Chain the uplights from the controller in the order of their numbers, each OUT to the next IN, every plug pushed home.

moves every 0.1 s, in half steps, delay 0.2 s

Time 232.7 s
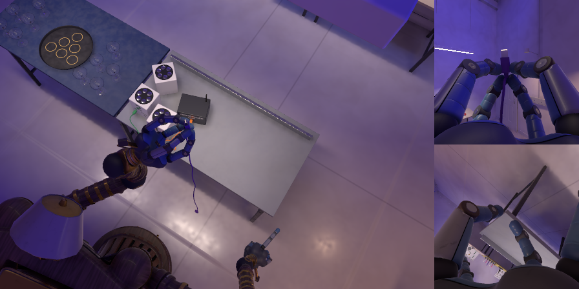C569 R583983286547582532428514568024t500478678i646500658m500522679r354500658e531836211 L488714348579443521479442422013t500520677i519496677m498487674r488500673e422855352

L511398492503500491500e493416483
L511396492503500491500e489414482
L511396492503500491500
L511402492503502491500
L509414492503502491500
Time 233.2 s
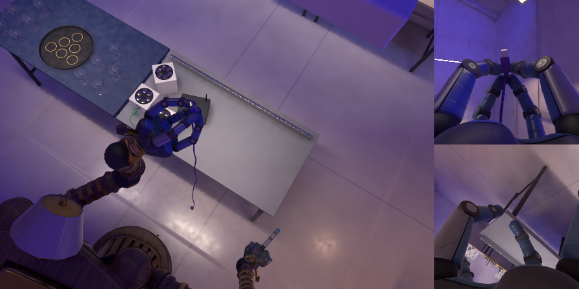C569 R583983286547582532428514568024t500478678i646500658m500522679r354500658e531836211 L492685347575437520475445421013t500520677i519496677m498487674r488500673e420830346

L507428495503500493500
L504440497503498493500e488446464
L500460498e494466464
L497484496
hold
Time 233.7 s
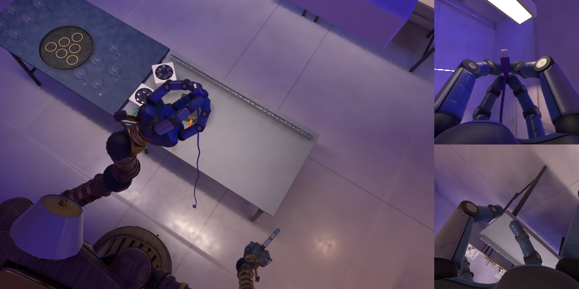C569 R583983286547582532428514568024t500478678i646500658m500522679r354500658e531836211 L495666346572433518471448420013t500520677i519496677m498487674r488500673e416813337

hold
hold
hold
hold
hold
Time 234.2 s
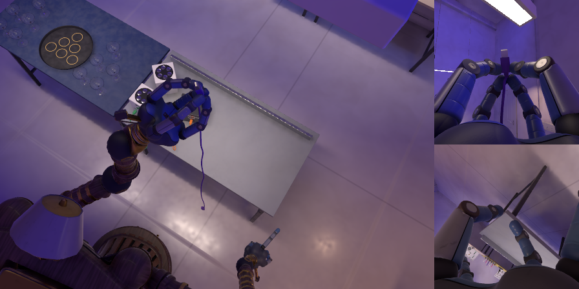C569 R583983286547582532428514568024t500478678i646500658m500522679r354500658e531836211 L495666346572433518471448420013t500520677i519496677m498487674r488500673e416813337

hold
hold
hold
hold
hold
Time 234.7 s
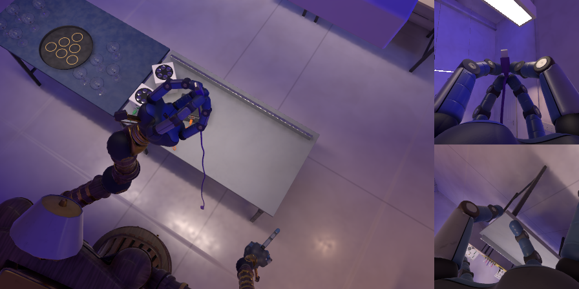C569 R583983286547582532428514568024t500478678i646500658m500522679r354500658e531836211 L495666346572433518471448420013t500520677i519496677m499487674r487500673e416813337

hold
hold
hold
hold
hold
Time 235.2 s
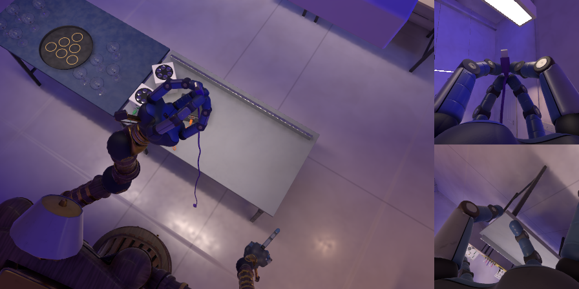C569 R583983286547582532428514568024t500478678i646500658m500522679r354500658e531836211 L495666346572433518471448420013t500520677i519496677m499487674r487500673e416813337

hold
L493498497
hold
hold
hold
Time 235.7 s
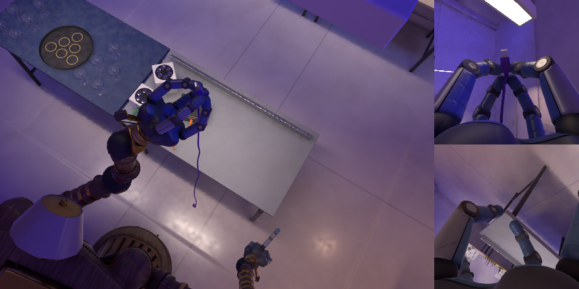C569 R583983286547582532428514568024t500478678i646500658m500522679r354500658e531836211 L495666346572433518471448420013t500520677i519496677m499487674r487500673e416813337

hold
hold
hold
hold
hold
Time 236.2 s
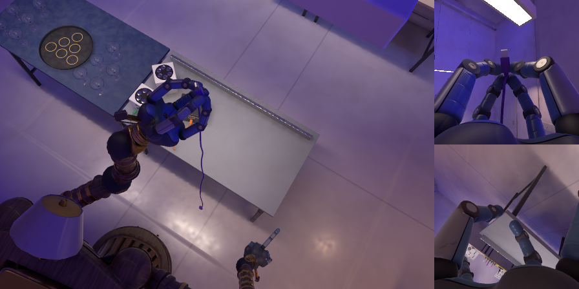C569 R583983286547582532428514568024t500478678i646500658m500522679r354500658e531836211 L495666346572433518471448420013t500520677i519496677m499487674r487500673e416813337

hold
hold
hold
B502500500
B507500501
